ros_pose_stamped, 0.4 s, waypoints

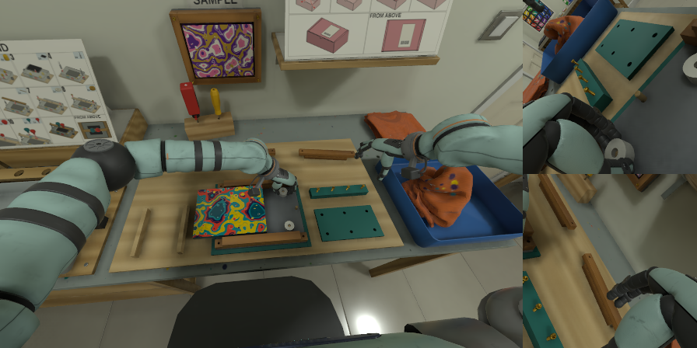R 421 -330 169, 0 0 -100, 94 34 0, 70, tips 13 -2 105, 17 81 106, 4 80 105. L 432 -109 41, 3 0 -100, 0 100 0, 20, tips 14 -23 104, 17 -55 105, 4 -56 105. Base. Camera 125 -9 579, 58 -5 -81, -8 -100 1
right_pose: {position: {x: 0.4215, y: -0.3301, z: 0.1690}, orientation: {x: 0.576, y: 0.817, z: 0.000, w: 0.002}}
right_gripper: {position: 0.0703}
right_thumb: {thumb_x: 0.0127, thumb_y: -0.0025, thumb_z: 0.1047}
right_index: {index_x: 0.0175, index_y: 0.0807, index_z: 0.1056}
right_middle: {middle_x: 0.0036, middle_y: 0.0803, middle_z: 0.1050}
left_pose: {position: {x: 0.4316, y: -0.1093, z: 0.0413}, orientation: {x: 0.000, y: 1.000, z: 0.002, w: 0.014}}
left_gripper: {position: 0.0201}
left_thumb: {thumb_x: 0.0137, thumb_y: -0.0227, thumb_z: 0.1042}
left_index: {index_x: 0.0175, index_y: -0.0549, index_z: 0.1047}
left_middle: {middle_x: 0.0036, middle_y: -0.0560, middle_z: 0.1054}
base: {forward: 0.0000, left: 0.0000, turn_left: 0.000}

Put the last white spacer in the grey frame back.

right_pose: {position: {x: 0.4214, y: -0.3299, z: 0.1691}, orientation: {x: 0.576, y: 0.817, z: 0.000, w: 0.003}}
right_gripper: {position: 0.0649}
right_thumb: {thumb_x: 0.0129, thumb_y: 0.0005, thumb_z: 0.1048}
right_index: {index_x: 0.0174, index_y: 0.0801, index_z: 0.1057}
right_middle: {middle_x: 0.0036, middle_y: 0.0781, middle_z: 0.1047}
left_pose: {position: {x: 0.4318, y: -0.1092, z: 0.0407}, orientation: {x: 0.000, y: 1.000, z: 0.002, w: 0.014}}
left_gripper: {position: 0.0225}
left_thumb: {thumb_x: 0.0137, thumb_y: -0.0217, thumb_z: 0.1042}
left_index: {index_x: 0.0175, index_y: -0.0561, index_z: 0.1049}
left_middle: {middle_x: 0.0036, middle_y: -0.0571, middle_z: 0.1054}
base: {forward: 0.0000, left: 0.0001, turn_left: 0.000}
